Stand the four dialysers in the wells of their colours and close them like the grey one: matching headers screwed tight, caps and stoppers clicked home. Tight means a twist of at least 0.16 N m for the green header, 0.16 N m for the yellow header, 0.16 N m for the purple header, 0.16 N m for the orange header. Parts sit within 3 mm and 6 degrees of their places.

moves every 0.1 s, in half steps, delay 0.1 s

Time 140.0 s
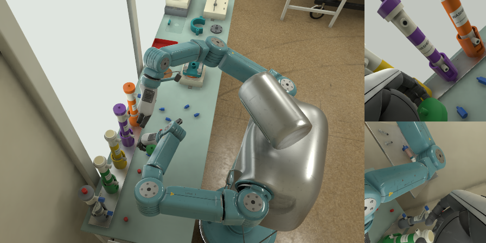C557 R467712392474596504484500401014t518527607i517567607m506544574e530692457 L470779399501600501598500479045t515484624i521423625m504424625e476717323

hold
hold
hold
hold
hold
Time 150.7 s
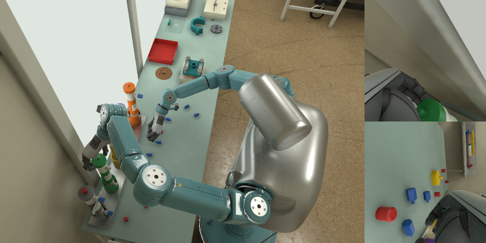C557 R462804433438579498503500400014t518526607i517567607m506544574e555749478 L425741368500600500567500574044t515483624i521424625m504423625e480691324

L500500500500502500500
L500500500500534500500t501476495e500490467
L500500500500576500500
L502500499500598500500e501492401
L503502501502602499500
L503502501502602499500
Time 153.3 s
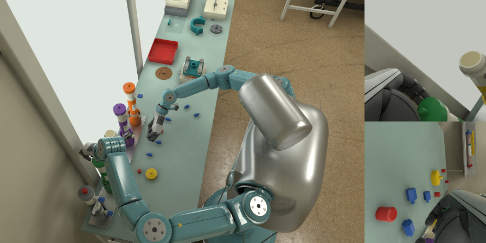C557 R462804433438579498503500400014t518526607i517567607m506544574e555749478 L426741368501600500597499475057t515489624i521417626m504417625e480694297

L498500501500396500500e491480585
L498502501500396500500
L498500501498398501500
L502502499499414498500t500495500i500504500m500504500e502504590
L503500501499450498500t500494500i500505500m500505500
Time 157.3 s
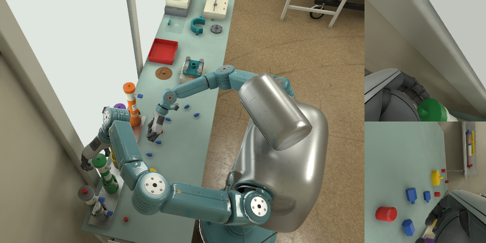C557 R462804433438579498503500400014t518526607i517567607m506544574e555749478 L425741368500600500574500567056t515489624i521418625m504418625e479691318

L502500499499490498500t500495500i500505500m500505500
Lt500501500i500505500m500505500
Lt500499500i500501500m499500500
Lt500489498i500506499m500502499
Lt501479497i500510498m500504499
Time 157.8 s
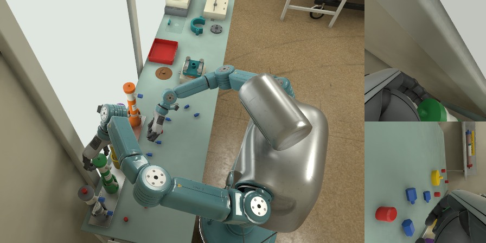C557 R462804433438579498503500400014t518526607i517567607m506544574e555749478 L425741368500600500567500574048t515486624i521423625m504422625e479691324

Lt502475495i500514497m500507498
L500500500i499515497m500508498
Lt502476495i499517497m500509498
hold
L500500500500526500500
L500500500500568500500
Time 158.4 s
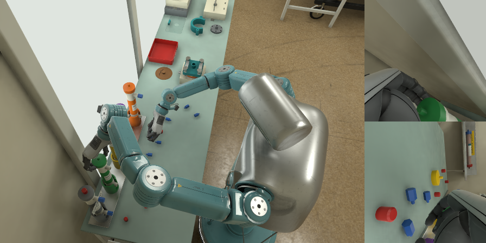C557 R462804433438579498504500400014t518526607i517567607m506544574e555749478 L425741368500600500567500574045t515484624i521424625m504423625e479691324

L502500499502594499500e501492403
L502502499502602499500
L500502500500602500500
L500502500500602500500e510520417
L502502499502602499500
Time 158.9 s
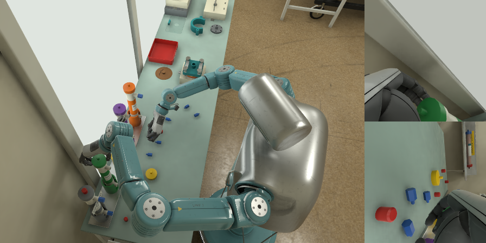C557 R462804433438579498504500400014t518526607i517567607m506544574e555749478 L426741368500600500600500503045t516484624i521424625m504424625e480692301

L502502499502600499500
L499502498500598500500
L499502498500596500500t500476495
L499502498502594499500
L499502498502596499500e484526534
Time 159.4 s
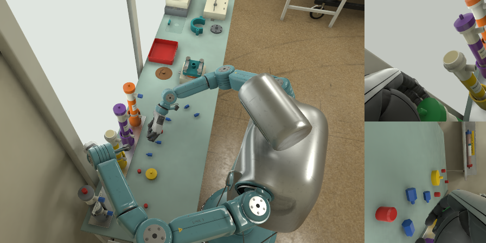C557 R462804433438579498503500400014t518526607i517567607m506544574e555749478 L426741368500600499563499422045t516484624i521424625m504424625e481700290

L500502500502586499500t500484497i500510498m501505499
L498500501500548500500t500496500i500502500m500501500
Lt500501500i500499500m500499500
Lt500501500i500499500m500499500
L500502500500488500500t500502500i500498500m500498500
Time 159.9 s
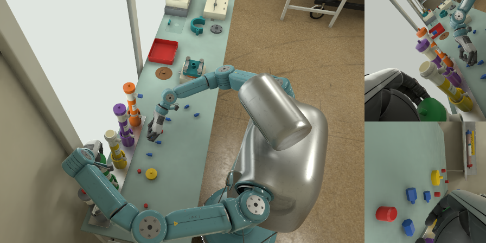C557 R462804433438579498503500400014t518526607i517567607m506544574e555749478 L426741368500600500511500401048t516485624i521423626m504423625e478704297

L500502500500454500500t500502500i500498500m500498500
L500500500498422501500t500504500i500496500m500496500
L501498502501408502500m500497500e516464466
L501500502501406502500t500502500
L501500502502406499500
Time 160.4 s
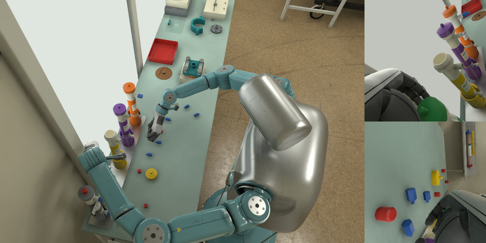C557 R462804433438579498504500400014t518526607i517567607m506544574e555749478 L426742368500600499557499418056t516489624i521418625m504419625e481700290

L499500503502404499500t499499500
L497500502500400500500e494468552
L497498502500398500500
L498498501501396502500e493472584
L497500499500396500500
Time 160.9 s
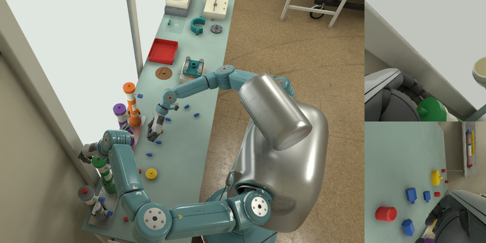C557 R462804433438579498504500400014t518526607i517567607m506544574e555749478 L426742368501600500600499494056t515489624i521418625m504418625e480691299

L497500499500398500500
L500502500500400500500t500498500i500502500m500501500
L503502501500430500500t500495500i500505500m500505500
L503500501499470498500
Lt500495500i500505500m500505500
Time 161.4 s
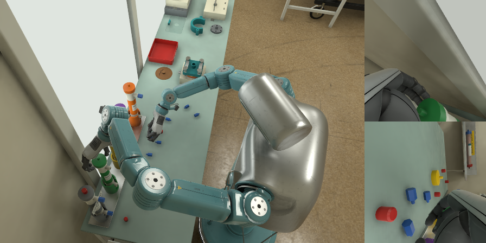C557 R462804433438579498503500400014t518526607i517567607m506544574e555749478 L425742368500600501569500572053t515487624i521420625m504420625e479691322

L500500500t500501500i500505500m500505500
Lt500499500i500501500m500501500
L500500500500502500500t501489498i499506499m501502499
L500500500500528500500t501478496i499510498m501504499e499490469
L500500500500560500500t502475495i499514497m500507498
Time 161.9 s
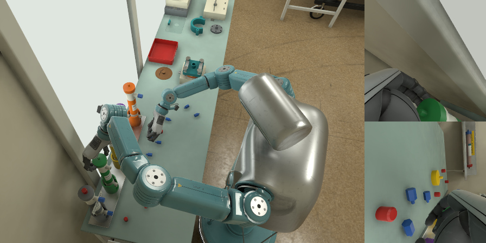C557 R462804433438579498504500400014t518526607i517567607m506544574e555749478 L425742368500600500569500572046t515485624i521424625m504423625e479691321

L502500499500578500500i500515497m500508498
L500500500500582500500t501476495i500516497m500510498e504496418
L500500500502582499500
L502500499502582499500
L502500499501576502500
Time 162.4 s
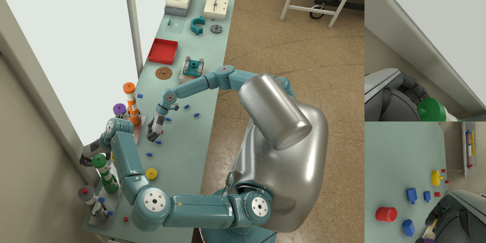C557 R462804433438579498503500400014t518526607i517567607m506544574e555749478 L426742368501600500600500508044t516484624i522425625m504424625e480691301

L500500500500568500500e509514448
L500500500502562499500
L500500500502560499500
L499500498500562500500
L499500498500562500500t498475495m501508498
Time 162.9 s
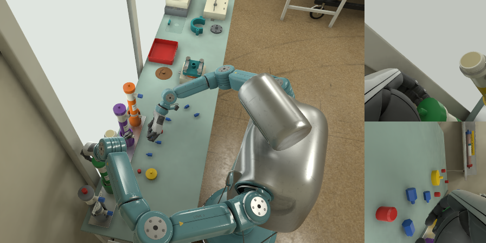C557 R462804433438579498504500400014t518526607i517567607m506544574e555749478 L426742368500600500586500449044t518484624i521425625m503425625e481696291

L500500500500562500500
L500500500500562500500t494475495m501507498e497518499
L500500500500550500500
L500500500500486500500t488476494i500517496
Lt484476494
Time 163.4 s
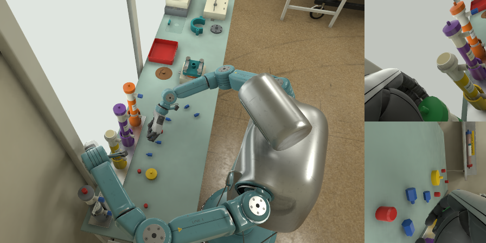C557 R462804433438579498503500400014t518526607i517567607m506544574e555749478 L426742368501600500556500417043t526483624i520423626m503426625e481699290

hold
hold
Lt489476494i501517497
R500504500 L500500500500494500500t489470491i501521495m502510497
R502518499 L499500498501468502500t490465489i500525494m502512497
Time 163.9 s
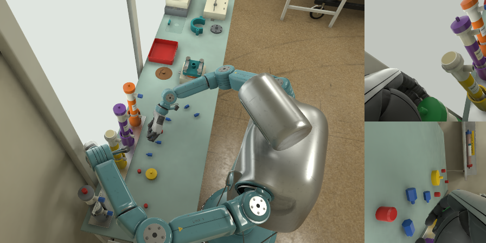C557 R462805433438579498504500400014t518526607i517567607m506544574e555749478 L426742368501600500568500427044t520483624i521424625m504424625e481698290

R501530497 L499500498499454503500t491464488
R501532497 L499500498499470503500m501513496
R500528500t500504500i500496500 L499500498500492500500t499464489m500514496
R500516500t500505500i501495500
hold
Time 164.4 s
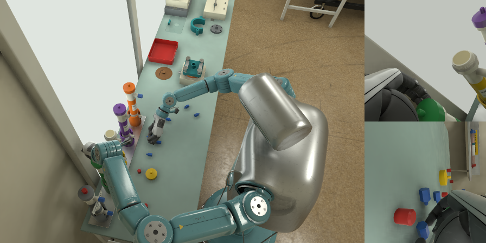C557 R462812433438579498503500400010t518529607i518565608m506544574e554753475 L426742368500600500583500444044t511483624i522425625m504423626e481696290

R500502500t500503500i501495500 Lt503464489i499522494
Ri500495500
Ri499500500
Rt500502498i500496498m500500499
Rt501510494i502490493m500500497
Rt502517491i503483490 Lt504464489
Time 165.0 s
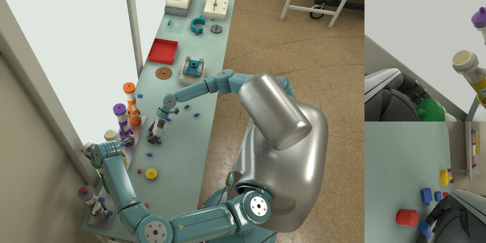C557 R462812433438579498503500400006t517531606i518561608m506544574e555753475 L426742368500600500583500444044t511483624i522425625m504423626e481696290

R499492496500502500500t502513493i503487492m500500497
R497472485t501511496i501489496m500500497
R493450471t501506498i498493497m500500497
R488432446496502498500m500500497 Lt505464489i498523494
R482422423491504497500m500500497e467466498
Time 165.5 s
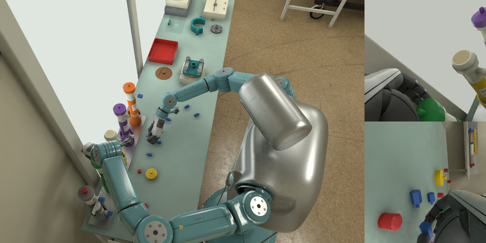C557 R462806430438579498503500400003t517534605i519559607m506544569e554750476 L426742368500600500582500443044t512483624i523425625m504423626e481696290

R480418408488504496500e461466488
R480420401486506497500m500500497e457470478
R479422396483506497500e456472469
R479426396483506497500 Lt506464489
R476426396483508497500m500501498
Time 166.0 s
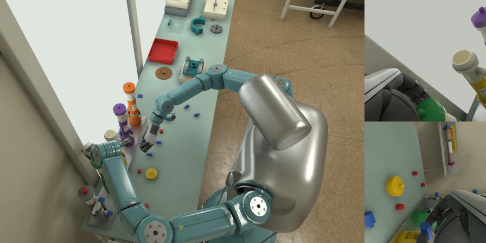C557 R457785405441580492498489401003t518534606i518559607m507544565e543742471 L426742368500600500582500443044t512483624i522425625m504423625e481696290

R476428396482508498500
R473428398482506498500
R469428398484506498500
R460430404487506499500e456464426
R456440419490504499500t501508496i502491495e460460426
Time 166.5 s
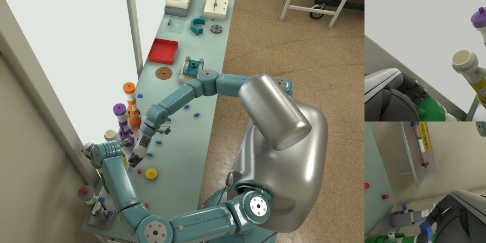C557 R449763374442580483490472404003t518534606i518559607m507545563e528733452 L426742368500600500582500443044t514483624i522425625m504423625e481696290

R453458447494502502500t501510495i502489494e471464435 Lt506464489
R460476472t501512494i503487493e480472451
R476490489t501513493i503487492
Rt501511495i501488494
Rt501506497i495493496m500501499
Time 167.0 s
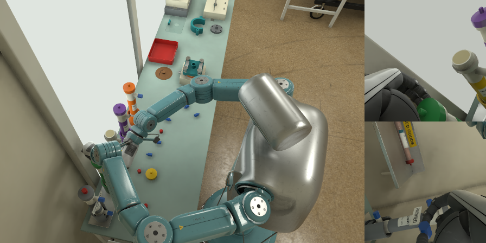C557 R439755363442579481489469406002t517534605i525558607m507545563e523727441 L426742368500600500582500443044t515483624i522425625m504424625e481696290

Rt502506497
hold
hold
hold
hold
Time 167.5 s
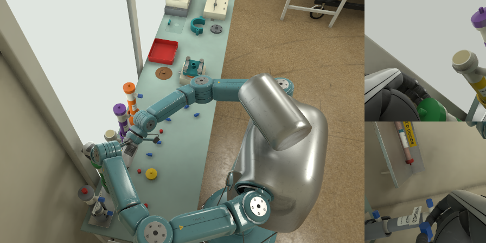C557 R439755364442579481489469406004t518534606i518559607m506546562e523727441 L426742368500600500582500443044t515483624i522425625m504424625e481696290

R494498499500506500500
R491498497500510500500e496482498
R488498493498510501500e497480495
R488500496498510501500e496480493
R484500501
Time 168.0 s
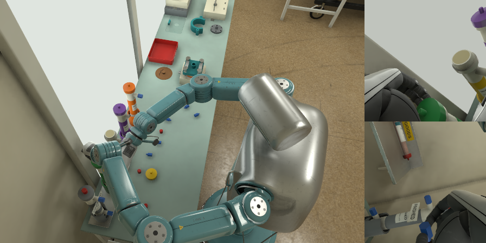C557 R437755363440579484483468407004t518534606i518559607m506546562e523725440 L426742368500600500582500443044t516483624i522425625m504424625e481696290

R483500504500502500500
R488500503
hold
R500500500
hold
R500500500t500508496i502491495
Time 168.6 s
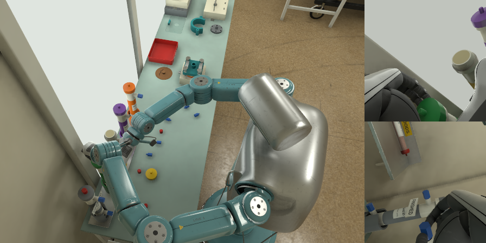C557 R435755363440579485481468407004t519534606i518559607m506546562e522724438 L426742368500600500582500443044t516483624i522425626m504424625e481696290

R494500502t500509495i502490494
R486500504t500511495i502488494e497494488
R483500507t501513494i503486493e494492484
R479500509t501515492i503484491e496494483
R477500513t501518491i504482490 Lt506466489i498525493m500516495
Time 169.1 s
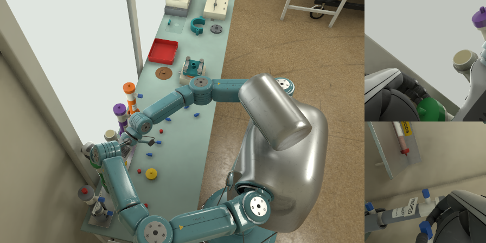C557 R433755363440579485482468407003t519534605i518558607m506546562e522723436 L425742368499600500582501443043t514481624i522424626m504422626e481696290

R474500515t500520490i504480488
R472502516t500522489i504479486
R471502517t501524486i505477484 Lt505468490m501517496
hold
R479502516500504500500
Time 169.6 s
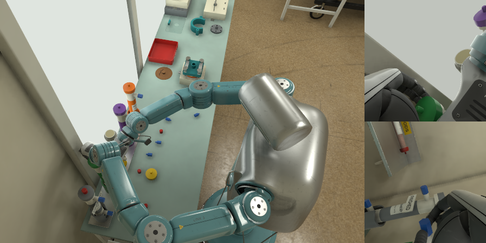C557 R430755364440579484483468407001t522536603i519558607m506546562e521723431 L424742368499600500582501443043t512476623i521419626m503417627e481696291

Rt499522488
hold
R486502514t499521489i505477485
R497502509t498519490i504478486
R509502506t498518491i504479487e502490525
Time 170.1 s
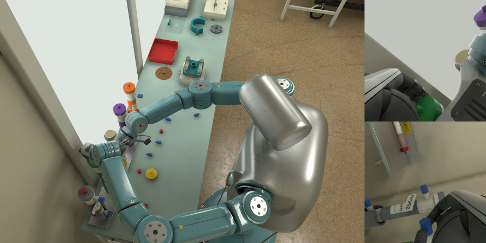C557 R430755364440579485482468407001t522536603i519559607m506546562e521723432 L425742368499600500582501443043t512476623i521419626m503417627e481696291

R517502501i504480487
R522500497t499514493i503484491 Lt504477493i499522496m501514497
R518500495t500505497i501494497 Lt500490498i500506500m500503500
Rt502500499i501499499 L500498500t498496499i500496500m500495501
R505498497t502499499i501500499 Lt498496499i500495500m500494501
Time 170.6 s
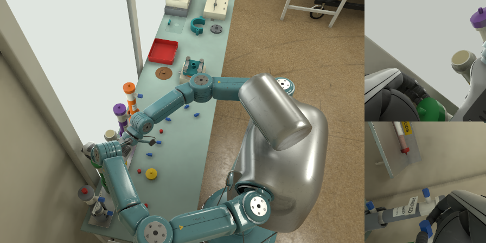C557 R434755364440579485481468407003t520535605i518560609m506546562e522721437 L426742368500600500582500443045t514482624i521422626m504421626e481696290

Rt502498500i500501499 Lt498497499i500495500m500494500
Rt501497499i500501498 Lt499498500i500496500m500496500
R506498498t500494501i499505499m500499502 L500494500t499504500i500494500m500494500
R523490499t497492502i499506499m500498506 L500474500t501510500m500497499
R542482498t496495501m500498507 L500452500500498500500i500499500m500500499
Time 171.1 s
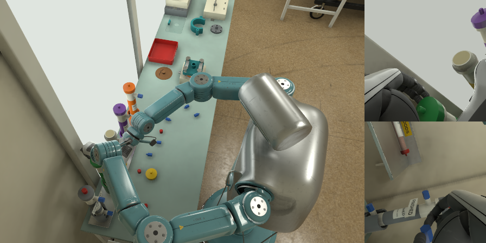C557 R436754363440579485481468407012t521528606i518565608m506544564e522719440 L426739368500600500582500443057t513485624i521413626m504412626e482695290

R549484501503500501500t497499500m500499507 L507440503500494500500t502505501i500502500m500504499
R545496506t498500500m500500506e510458537 L515440504500488500500t501503501m500502500
R544514523503498498500e513476544 L542446516500482500500m500501500
R550534546506498498500m500500503 L570458526499476498500t501501500
R559552567511498498500 L583486531499470498500
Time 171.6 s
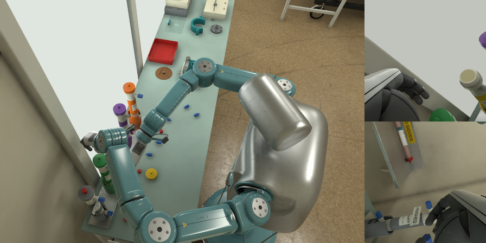C557 R449756369440579488482472406014t517526606i517568607m506543573e525712453 L435725371500600500589500455062t514492625i521415626m504414626e483687292

R565562580513496498500 L584516529500466500500e504474521
R565568584514496500500 L577558526500460500500e498484530
R566572586517496501500 L569592524499454498500e488502547
R566572588517496501500 L559614523501448497500e480518564
R563572588516496499500 L551620519502446499500e478532575
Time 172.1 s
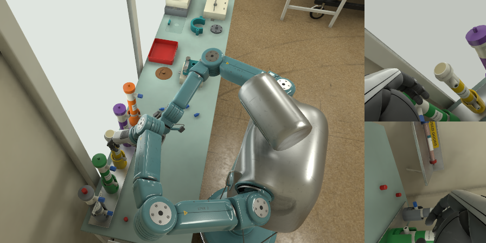C557 R465772389440580496485484403014t517526606i517568607m506543574e535718470 L453739377500600500599500487062t515492624i521415626m504414626e483684299

R563570588517496501500 L544622516500446500500e478542582
R565572587517496501500 L540624514500448500500e481556584
R561570584514496500500 L539624515502450499500e486566581
R557566579512498499500 L538624513502454499500e492576575
R547554567507498500500 L532620512500462500500e499576568
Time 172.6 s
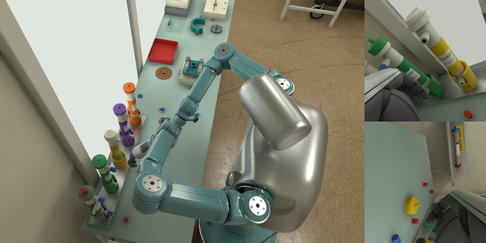C557 R483793416439579506488498401014t517526606i517568607m506543574e555725488 L466776382501600500592499539062t515492624i521415626m504414626e477702325

R535540549 L528614510500468500500e504576557
R518522527 L519592507503480501500e505562537
R506508508502500499500 L508566502503490501500
L503534501500496500500
L502512499
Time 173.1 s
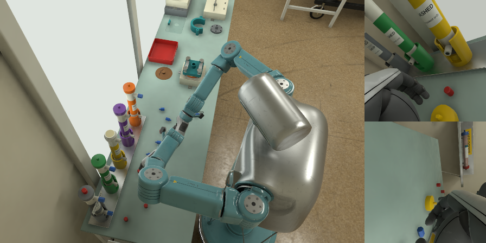C557 R488798422439579506489500401014t517526606i517568607m506543574e560726491 L470797384500600501584499554062t515492624i521415626m504414626e478715334

hold
hold
hold
hold
hold
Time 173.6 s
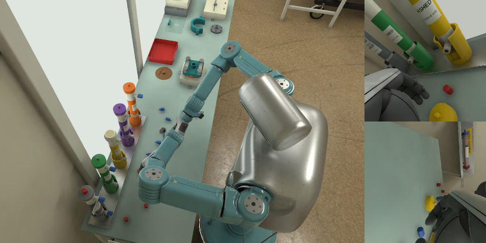C557 R488798422439579507489500401014t517526606i517568607m506543574e560726491 L470798384500600501584499554062t515492624i521415626m504414626e478716334

hold
hold
hold
hold
hold
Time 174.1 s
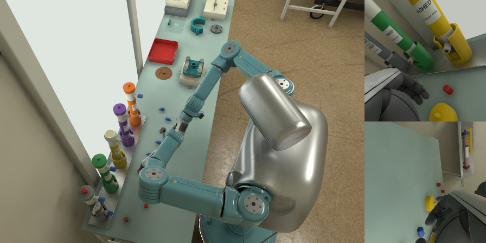C557 R488798422439579507489500401014t517526606i517568607m506543574e560726491 L470798384501600501584499554062t515492624i521415626m504414626e478716334

hold
hold
hold
hold
hold
L496522501e501524497
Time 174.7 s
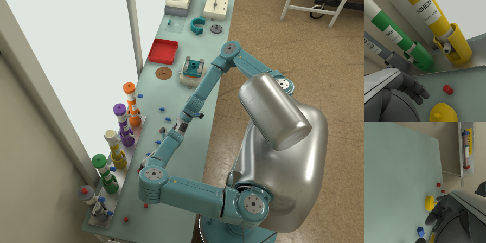C557 R488798422439579507489500401014t517526606i517568607m506543574e560726491 L470798384501600501584499554062t515492624i521415626m504414626e478716334

L492542498e502546496
L492548498
L494540499t500497500i500501500m500503500
L500524500t500495500i500503500m500505500
L500510500m500505500
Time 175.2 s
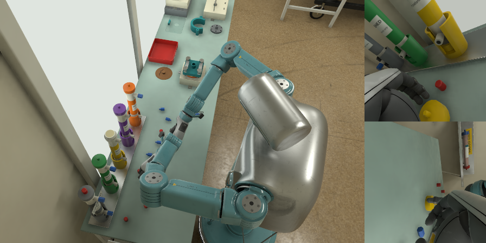C557 R488798422439579507489500401014t517526606i517568607m506543574e560726491 L468807383501600500584499554060t515490624i521416626m504416626e479725334

Lt500496500i500504500m500505500
Lt500496500i500504500m500506500
Lt500496500i500505500m500506500
Lt500496500i500505500m500506500
L500500500t500501500i500506500m500500499
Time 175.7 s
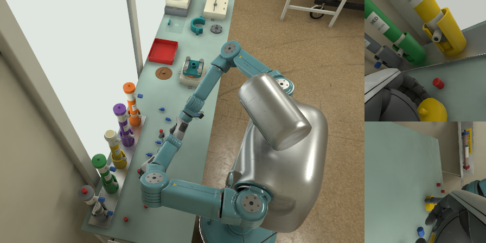C557 R488798422439579507489500401014t517526606i517568607m506543574e560726491 L468808383501600501584499554049t515486625i521421626m504423626e479725334

Li500507499
Lt500491499m500504499
Lt501480497i499509498m501508499
L500496500t502472494i499513497m501510498
L498476501t502474495i499514497
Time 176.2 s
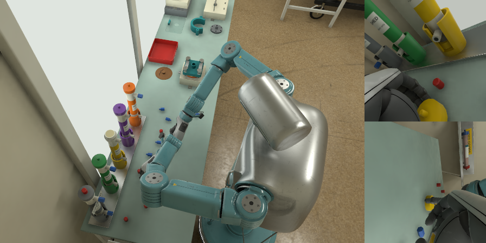C557 R488798422439579507489500401014t517526606i517568607m506543574e560726491 L468808383501600501584499554045t515485624i521425625m504425625e479725334

L497450502t502474495i499516497m500510498
L492420506498498501500t502475495
L487398509e494438492
L481384510500496500500e496428491
L477378513e500430493
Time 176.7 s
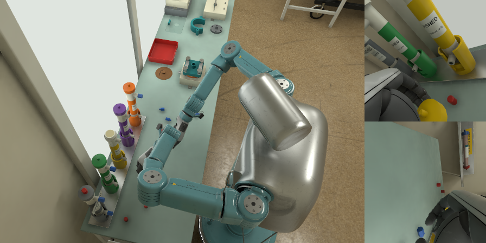C557 R488798422439579507489500401014t517526606i517568607m506543574e560725491 L466785385500600501583500555044t515485624i521425626m504425626e478712332

L476378514500496500500e504432495
L474378515e513414506
L471378517499496498500e518416509
L467378519499496498500e519434511
L463382520500496500500e521446517
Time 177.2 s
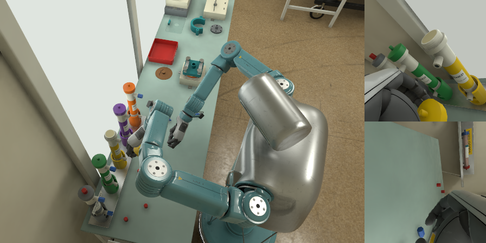C557 R488798422439579507489500401014t517526606i517568607m506543574e560726491 L458751390501600500581499558044t515485624i521425626m504425626e481692332

L453388519499496503500
L439408521498496501500
L426432523500496500500
L419470523
L417506519
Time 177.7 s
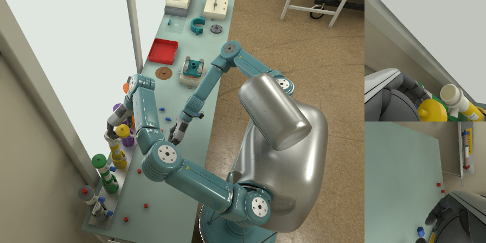C557 R488798422439579507489500401014t517526606i517568607m506543574e560726491 L441730395501600500579499561044t515485624i521426626m504425626e487686342

L438534512
L464544507
L485530503
L496512501
hold
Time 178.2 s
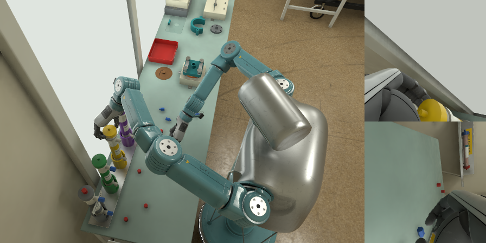C557 R488798422439579507489500401014t517526606i517568607m506543574e560726491 L432737397500600500580500561044t515485624i521426626m504425626e487692348

hold
L497504499t501475495m501510497
L496506498500502500500
L499512498498500501500
L500516500496502501500
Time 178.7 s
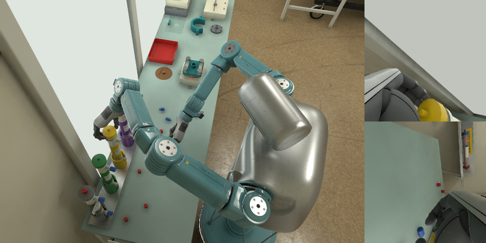C557 R488798422439579507489500401014t517526606i517568607m506543574e560726491 L431738397500600500580500560044t515485624i521426626m504425626e487693347

L499512503497538499500e485488462
L501506502500576500500e469476413
L503502498500596500500
L503502498500604500500
L503504501500606500500e478506402
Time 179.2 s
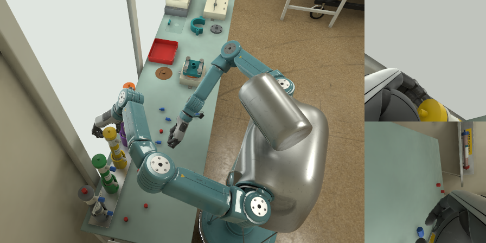C557 R488798422439579507489500401014t517526606i517568607m506543574e560725491 L432740397499600498600501509044t515485624i521426626m504425626e482690333

L503504501500606500500
L502502499502604499500
L501502497502600499500
L501504497500598500500
L501504497500596500500t501476495i500514497m500510497
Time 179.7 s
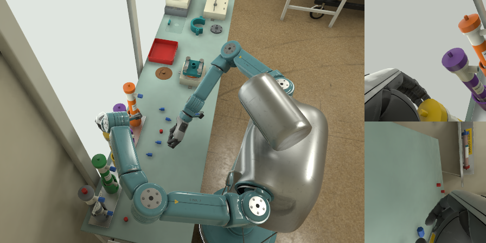C557 R488798422439579507489500401014t517526606i517568607m506543574e560725491 L432740397498600499558501418044t515485624i521426626m504425626e477699312

L501502497502572499500t500488499i500507499m500505499
L499502498t500501500i499500500m501500500
Li500499500m500499500
Lt500501500i500498500m500498500
L499502498500474500500t500501500i500498500m500498500e502482489
